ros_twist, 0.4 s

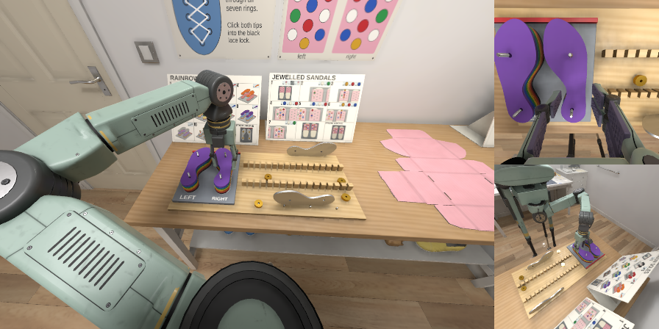R 640 102 103, 0 0 -100, -1 -100 0, 52. Base. Head 3 45. Camera 237 4 497, 71 4 -71, 5 -100 0

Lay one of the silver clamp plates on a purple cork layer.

twist: {linear: {x: 0.079, y: -0.207, z: 0.071}, angular: {x: 0.01, y: -0.01, z: -0.82}}
gripper: {position: 0.013}
cmd_vel: {linear: {x: 0.000, y: 0.000}, angular: {z: 0.000}}
head: {pan: 0.00, tilt: 0.00}
